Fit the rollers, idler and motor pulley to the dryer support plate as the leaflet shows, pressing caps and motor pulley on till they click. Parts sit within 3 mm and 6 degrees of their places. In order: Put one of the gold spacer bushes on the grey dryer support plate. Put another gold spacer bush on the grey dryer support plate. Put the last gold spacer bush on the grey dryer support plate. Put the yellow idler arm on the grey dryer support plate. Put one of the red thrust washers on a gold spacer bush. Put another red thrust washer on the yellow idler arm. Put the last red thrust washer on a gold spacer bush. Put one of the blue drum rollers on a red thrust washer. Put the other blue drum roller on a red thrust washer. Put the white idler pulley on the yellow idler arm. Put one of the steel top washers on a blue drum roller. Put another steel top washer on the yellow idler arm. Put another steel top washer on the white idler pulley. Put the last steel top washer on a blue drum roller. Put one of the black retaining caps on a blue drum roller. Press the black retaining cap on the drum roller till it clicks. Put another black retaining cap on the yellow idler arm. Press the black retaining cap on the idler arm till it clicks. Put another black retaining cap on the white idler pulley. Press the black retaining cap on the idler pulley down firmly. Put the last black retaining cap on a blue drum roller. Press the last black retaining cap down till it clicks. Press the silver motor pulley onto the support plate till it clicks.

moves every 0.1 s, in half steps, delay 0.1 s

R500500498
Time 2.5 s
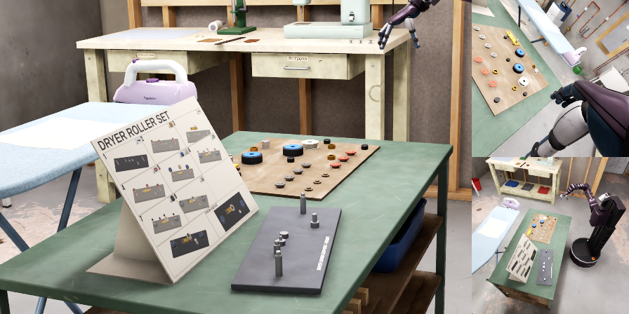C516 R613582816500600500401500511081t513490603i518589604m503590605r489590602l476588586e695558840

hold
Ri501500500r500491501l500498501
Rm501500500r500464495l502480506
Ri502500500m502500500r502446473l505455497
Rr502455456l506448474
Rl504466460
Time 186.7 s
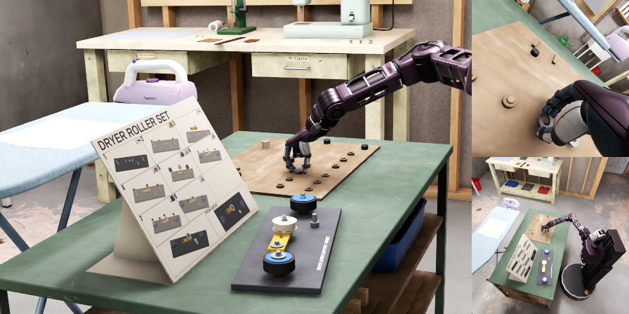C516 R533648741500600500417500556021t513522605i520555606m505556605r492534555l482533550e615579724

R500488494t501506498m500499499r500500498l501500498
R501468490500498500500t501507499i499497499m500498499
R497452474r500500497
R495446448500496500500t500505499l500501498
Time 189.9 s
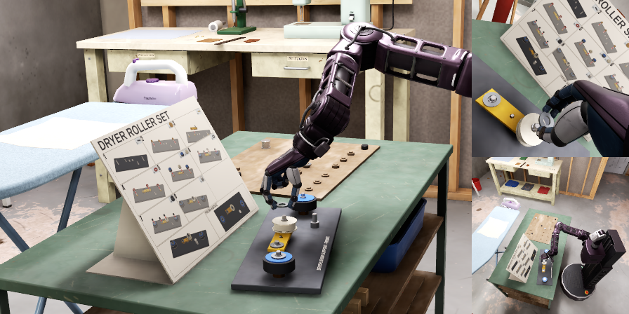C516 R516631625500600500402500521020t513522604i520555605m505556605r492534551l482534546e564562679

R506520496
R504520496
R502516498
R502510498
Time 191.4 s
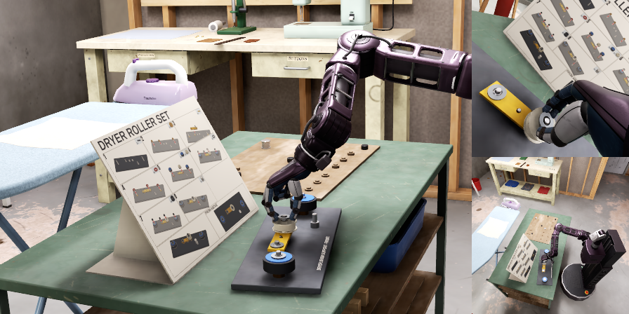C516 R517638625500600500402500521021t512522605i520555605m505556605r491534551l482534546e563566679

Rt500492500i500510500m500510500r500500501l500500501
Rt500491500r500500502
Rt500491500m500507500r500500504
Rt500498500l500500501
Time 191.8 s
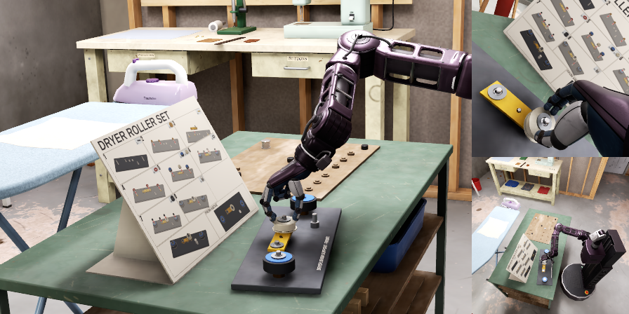C516 R517638625500600500402500521036t512515605i520563605m505564605r491534552l482534547e563566679

Rr500500502l500500501
Rt500502500m500499500r500500501l500500501
R502488502r500500501l500500501
R503472510
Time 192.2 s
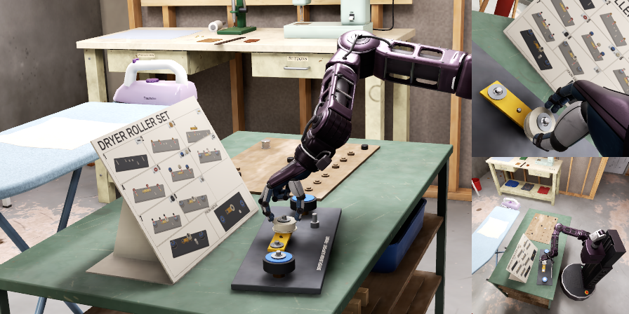C516 R517638625500600500402500521041t512513605i520565605m505567605r491534555l481534548e563566679

R506462530e520470529
R513466561500498500500l501500501e535470552
R517478587
R518490603500498500500
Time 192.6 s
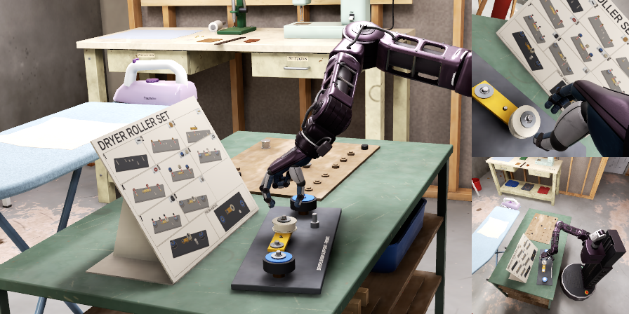C516 R518632632500600500402500520040t512513605i520565605m505566605r491534555l481534549e567561685

R520498609502496500500l500499501
R520500611502496500500e575504584
R520500611500496500500e580506577
R520500611e586516573
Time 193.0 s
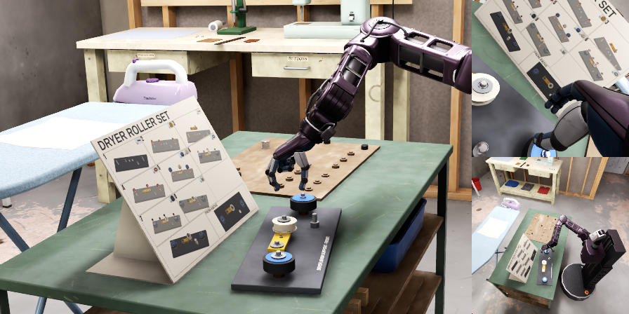C516 R522631655500600500402500518040t512513605i520565605m505566605r491534555l482533550e581562703

R520502611500496500500e588532567
R520504613e589536559
R520506611502496500500e585538549
R520508609e580536539
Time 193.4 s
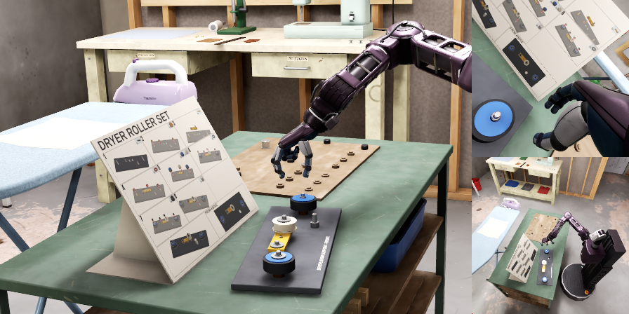C516 R526631679500600499401500515040t512513605i520565605m505566605r491534555l482533550e599567717

R520508611500498498500e573526528
R520508613500496500500e563518520
R518508611e555518515
R518508611502496500500e549528513
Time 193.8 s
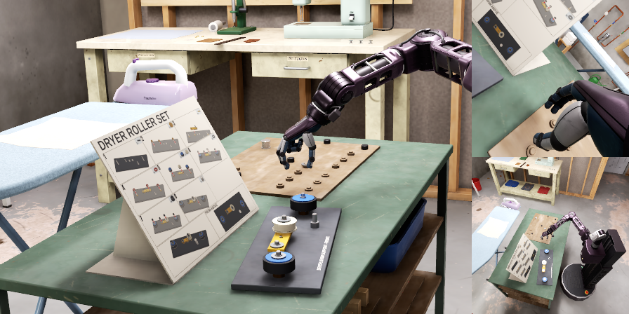C516 R530633703500600499401500513040t512513605i520565605m505566605r491534555l482533550e615573724

R520510611e540524508
R520510611502496500500
R520508611
R520510611502496500500
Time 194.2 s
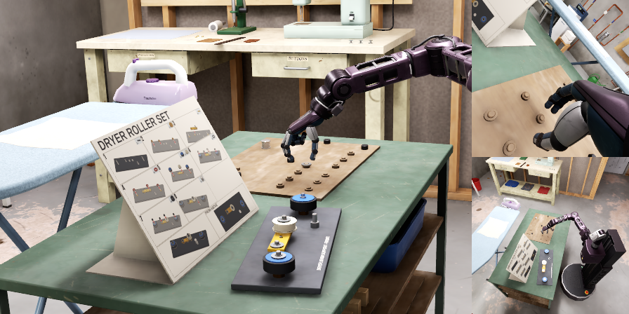C516 R534635726500600500401500510040t512513605i520565605m505566605r491534555l482533550e623577726

R518514603
R515520593502496500500
R510526569
R508530543
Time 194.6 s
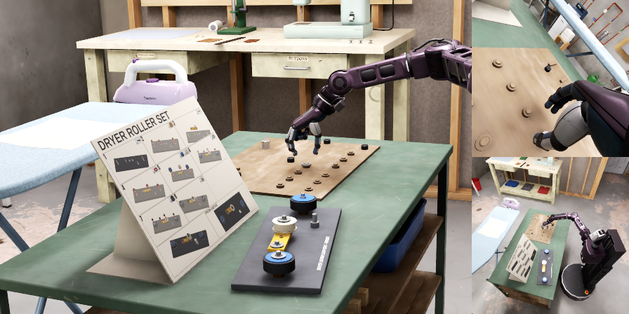C516 R538639748500600500400500508040t512513605i520565605m505566605r491534555l482533550e622579726

R503522520
R502510506
hold
R500500496500500500500
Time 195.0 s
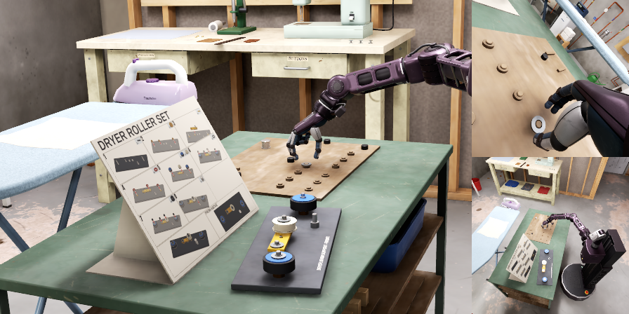C516 R539643755500600500400500507040t512513605i520565605m505566605r491534555l482533550e619581725

hold
hold
R502510498
R502524500
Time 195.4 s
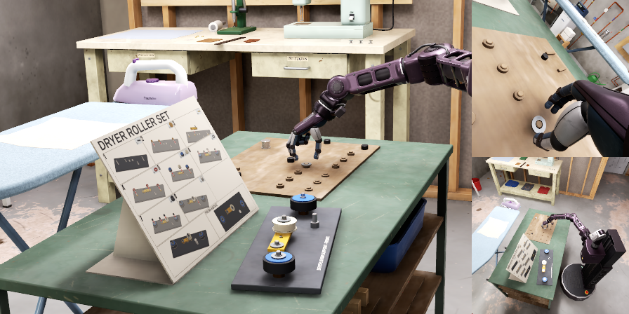C516 R539644755500600500400500507040t512513605i520565605m505566605r491534555l482533550e619581725

R502524500
R500516498
hold
R502502498
